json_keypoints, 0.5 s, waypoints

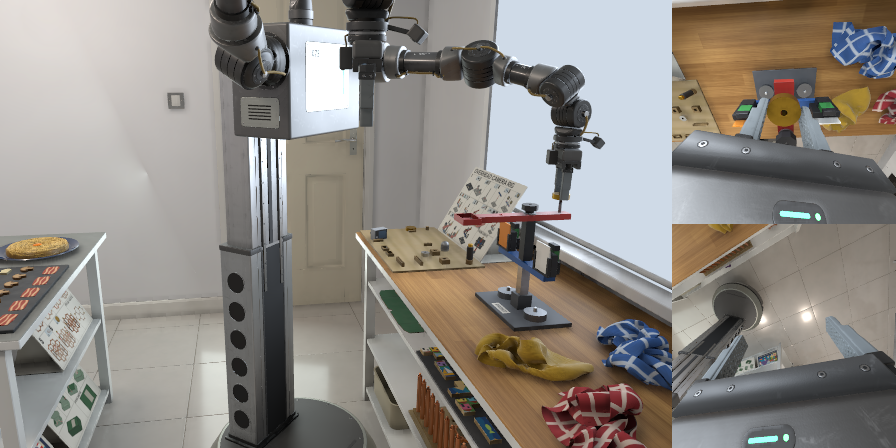R 459 -420 558, 0 0 -100, 48 -88 0, 110. L 691 256 327, -1 0 -100, 41 -91 0, 43. Base. Camera 905 -1287 629, -49 84 -26, 86 50 0
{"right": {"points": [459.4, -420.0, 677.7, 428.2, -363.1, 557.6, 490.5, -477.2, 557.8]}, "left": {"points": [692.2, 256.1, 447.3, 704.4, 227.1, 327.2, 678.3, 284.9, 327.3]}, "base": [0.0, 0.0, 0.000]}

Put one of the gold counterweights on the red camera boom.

{"right": {"points": [459.3, -420.0, 677.7, 428.2, -363.1, 557.6, 490.5, -477.2, 557.8]}, "left": {"points": [692.7, 256.0, 409.0, 702.9, 231.6, 288.9, 680.9, 280.3, 289.0]}}
